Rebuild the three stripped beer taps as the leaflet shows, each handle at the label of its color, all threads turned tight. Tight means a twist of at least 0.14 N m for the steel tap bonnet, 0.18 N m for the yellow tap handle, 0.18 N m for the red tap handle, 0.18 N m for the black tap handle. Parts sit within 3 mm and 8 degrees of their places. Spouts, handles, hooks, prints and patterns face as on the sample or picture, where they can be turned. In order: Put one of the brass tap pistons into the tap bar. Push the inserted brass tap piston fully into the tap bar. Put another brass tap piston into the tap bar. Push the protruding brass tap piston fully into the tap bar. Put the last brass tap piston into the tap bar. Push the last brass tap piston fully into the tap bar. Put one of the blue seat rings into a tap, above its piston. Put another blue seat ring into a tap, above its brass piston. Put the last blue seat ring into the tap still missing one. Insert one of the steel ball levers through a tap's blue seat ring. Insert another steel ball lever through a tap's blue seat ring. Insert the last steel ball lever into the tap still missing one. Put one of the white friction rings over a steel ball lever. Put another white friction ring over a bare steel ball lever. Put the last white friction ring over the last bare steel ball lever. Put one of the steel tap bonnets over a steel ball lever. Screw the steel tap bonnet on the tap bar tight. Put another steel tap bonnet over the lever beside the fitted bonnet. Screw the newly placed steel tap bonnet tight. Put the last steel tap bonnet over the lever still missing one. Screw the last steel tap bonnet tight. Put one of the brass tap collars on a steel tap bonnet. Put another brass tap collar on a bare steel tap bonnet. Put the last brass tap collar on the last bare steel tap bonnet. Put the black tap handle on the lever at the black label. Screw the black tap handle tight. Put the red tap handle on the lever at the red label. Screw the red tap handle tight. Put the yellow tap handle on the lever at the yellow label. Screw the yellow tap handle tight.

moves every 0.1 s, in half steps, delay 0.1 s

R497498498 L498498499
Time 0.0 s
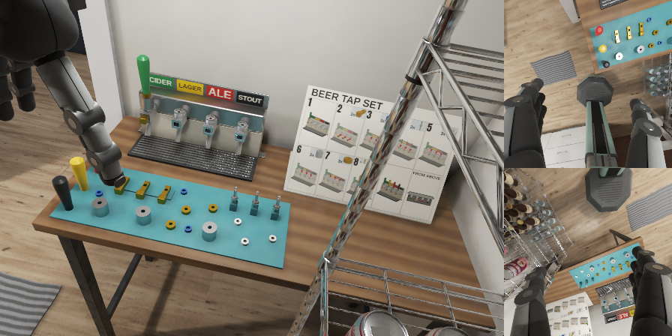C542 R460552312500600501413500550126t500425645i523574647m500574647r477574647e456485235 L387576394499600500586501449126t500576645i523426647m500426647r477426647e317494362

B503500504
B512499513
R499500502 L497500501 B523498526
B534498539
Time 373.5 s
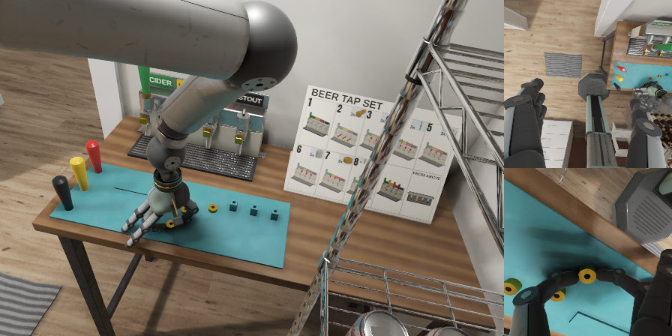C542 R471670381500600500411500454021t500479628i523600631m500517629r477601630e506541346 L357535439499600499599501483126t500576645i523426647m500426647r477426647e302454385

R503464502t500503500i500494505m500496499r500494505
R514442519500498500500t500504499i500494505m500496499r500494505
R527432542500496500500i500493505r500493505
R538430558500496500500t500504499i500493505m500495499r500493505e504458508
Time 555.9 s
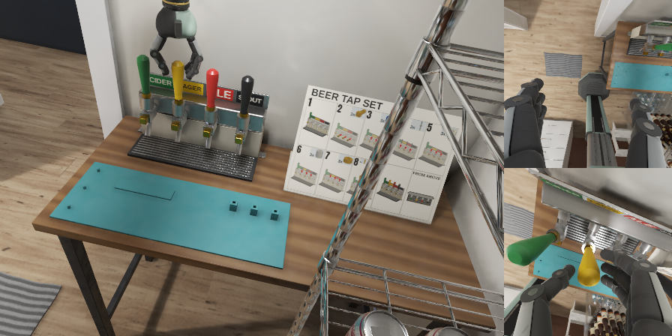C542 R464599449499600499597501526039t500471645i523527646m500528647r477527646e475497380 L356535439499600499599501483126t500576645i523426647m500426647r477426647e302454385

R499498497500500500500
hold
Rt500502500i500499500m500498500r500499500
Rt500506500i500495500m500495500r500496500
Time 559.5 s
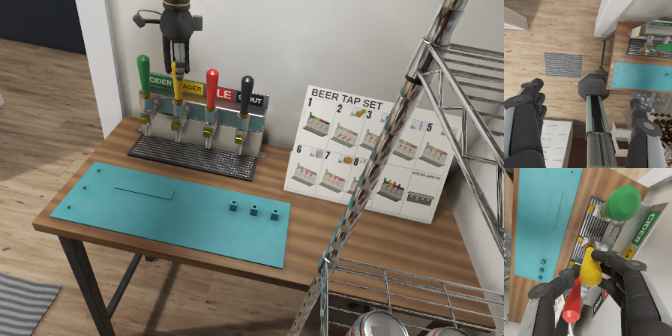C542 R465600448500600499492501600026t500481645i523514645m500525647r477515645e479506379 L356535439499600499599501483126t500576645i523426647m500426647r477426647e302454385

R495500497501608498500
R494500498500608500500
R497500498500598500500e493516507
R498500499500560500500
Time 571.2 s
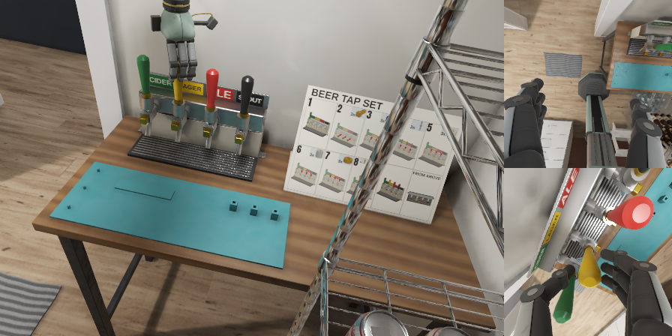C542 R464600450499600500560501420039t500471645i523527646m500527647r477527646e477501380 L357535439499600499599501483126t500576645i523426647m500426647r477426647e302454385

R499498494500394500500e495504504
R499496494500392500500
R499498494499392502500
R498498496500400500500
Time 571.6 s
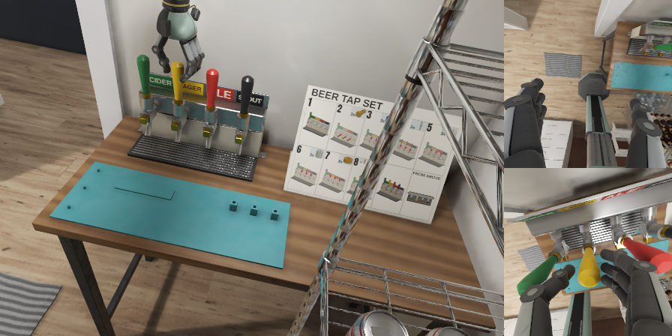C542 R464600449499600500599501488039t500471645i523527646m500527647r477527646e476499380 L357535439499600499599501483126t500576645i523426647m500426647r477426647e302454385

R499498497500436500500
hold
hold
hold
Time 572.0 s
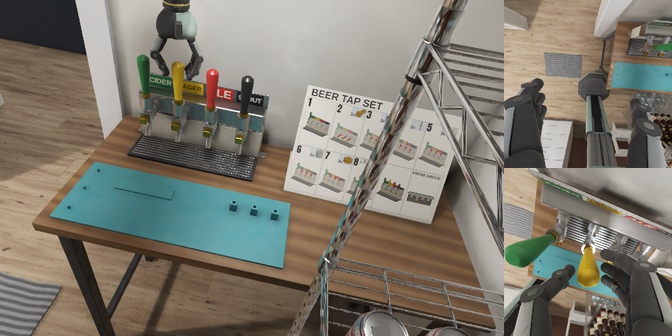C542 R464600449499600499597501526039t500471645i523527646m500527647r477527646e475498380 L356535439499600499599501483126t500576645i523426647m500426647r477426647e302454385

Rt500502500i500499500m500498500r500499500
R498498496t500505500i500495500m500494500r500495500
R496498495500502500500t500505500i500492500r500492500
R496498495500504500500t500505500i500496500m500494500r500496500
R497498498500508500500t500505500i500495500m500494500r500496500
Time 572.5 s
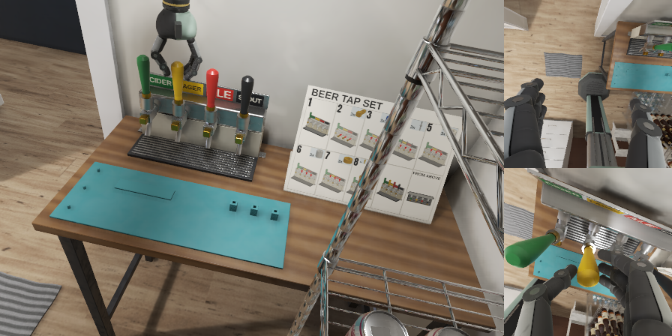C542 R464600449499600499597501525030t500475645i523522646m500523647r477522646e475498380 L357535439499600499599501483126t500576645i523426647m500426647r477426647e302454385

R497498498500514500500t500505500i500496500m500499500r500496500
R497498498500532500500t500504499i500499500m500497499r500499500
R497500498501552498500t500509497i500497499m500493498r500497499
R497500501501576498500t500514494i500495498m500489496r500495498
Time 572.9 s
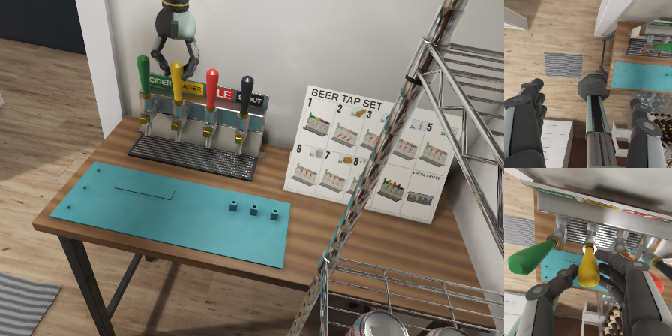C542 R464600449499600499600501500026t500478645i523519646m500522647r477519646e476499380 L357535439499600499599501483126t500576645i523426647m500426647r477426647e302454385

R499498502500594500500t500515494i500494498m500488496r500494498
R499498502500604500500t500515494i500494498m500485495r500494498
R499498502501606498500t500513495m500483495
R500498500501606498500t500512496
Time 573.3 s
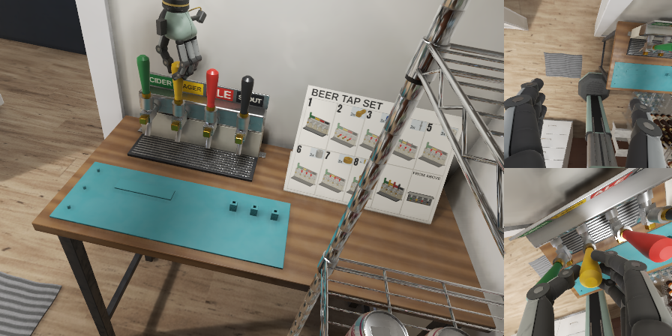C542 R464600450499600500574501432024t500482644i523512644m500524647r477512644e478505380 L357535439499600499599501483126t500576645i523426647m500426647r477426647e302454385

R500498500501606498500m500482495
R501496498501606498500t500511496i500499500r500499500e498512503
R501498498502604501500e495502504
R501498498503604499500t500509497i500500501m500484496r500500501e496500502
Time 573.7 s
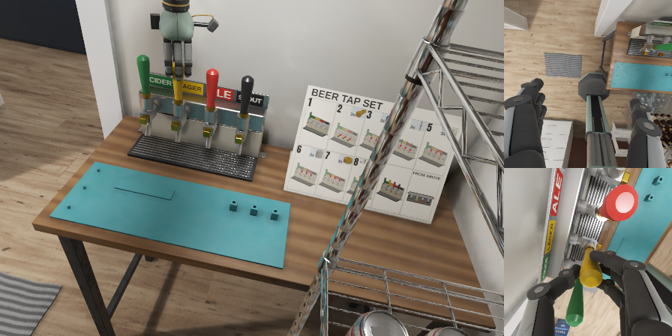C542 R465600450500600500512500401024t500482644i523511644m500524647r477511644e478507380 L357535439499600499599501483126t500576645i523426647m500426647r477426647e302454385

R502498497501604498500t500508497i500501501m500486496r500501501
R502498497500608500500t500507498i500502501m500487497e495504504
R502498497500608500500t500506498r500502501
R501498496501606498500t500505498i500502500m500488497e491500506
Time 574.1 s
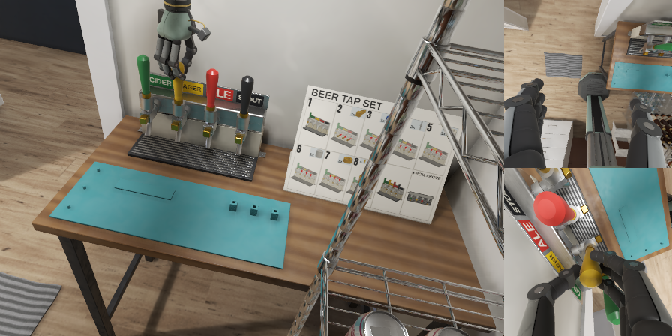C542 R465600450500600500431500428025t500481644i523512645m500524648r477512645e479508380 L356535439499600499599501483126t500576645i523426647m500426647r477426647e302454385

R501498496501606498500t500505498r500502500e492496504
R501498496501608498500t500504498i500502500m500489497r500502500e491500506
R502498494501606498500m500486496e491498506
R500498493501606498500t500506498i500500501m500485496r500500501
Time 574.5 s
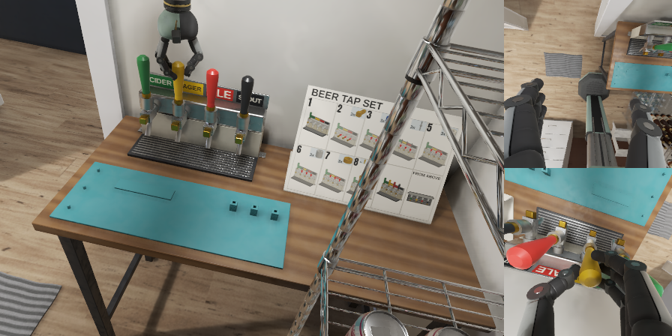C542 R466600450501600500401501490025t500480644i523514645m500524647r477514645e479507380 L356535439499600499599501483126t500576645i523426647m500426647r477426647e302454385

R499498494501606498500t500510497i500498500m500485496r500498500e495504504
R500498493500608500500t500512496i500497499m500485495r500497499e491500506
R497498493500608500500e491502506
R497498493501606498500t500510497m500487497e491500506
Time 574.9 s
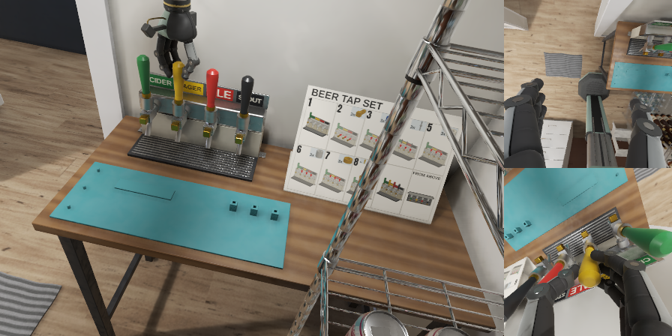C542 R466600449501600500423501564025t500481644i523512645m500523647r477513645e479507379 L356536439499600499599501483126t500576645i523426647m500426647r477426647e302454385

R495498494501606498500t500509497e491500506
R495498494500606500500t500508498i500501501m500487497r500501501e491500506
R496498495500608500500t500506498e494508505
R495498497500606500500i500502501m500488497r500502501e490506508
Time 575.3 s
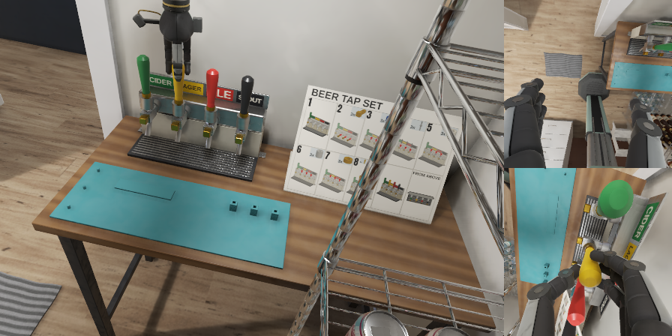C542 R465600448500600499493501600025t500481645i523512645m500524648r477512645e479506379 L356535439499600499599501483126t500576645i523426647m500426647r477426647e302454385

R495500497500606500500t500505499
R494500498501606498500t500504499i500502500m500489497r500502500
R497500498499600497500t500503499
R497500498500564500500m500490497r500502500
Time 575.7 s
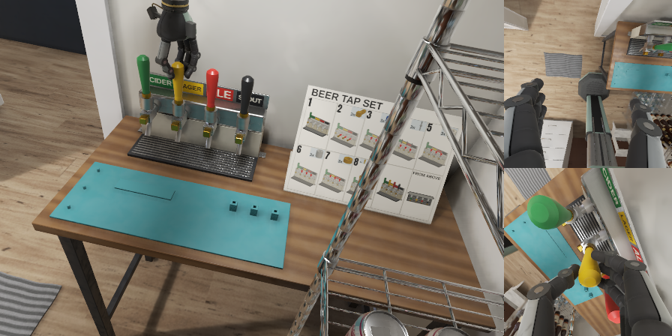C542 R464600449500600499566501575025t500480645i523514645m500523648r477514645e480509379 L356535439499600499599501483126t500576645i523426647m500426647r477426647e302454385

Ri500501501
Rt500506498m500488496r500499500
Rt500508498i500499500m500487496
Rt500506498m500490497
